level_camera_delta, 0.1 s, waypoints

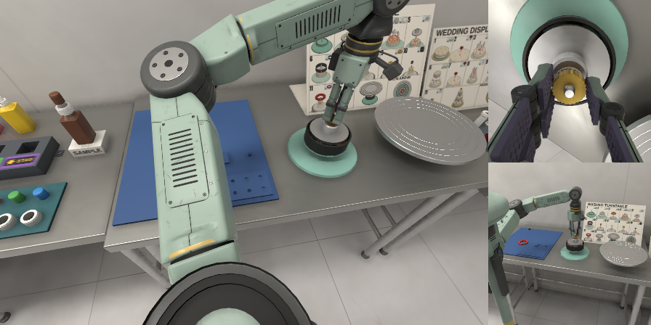R 227 342 450, 0 100 0, 58 0 82, 30. Base. Head -10 50. Camera 485, 0 77 64, 100 0 0

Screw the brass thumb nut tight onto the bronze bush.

R500499500500555500496 B500500500 E500499
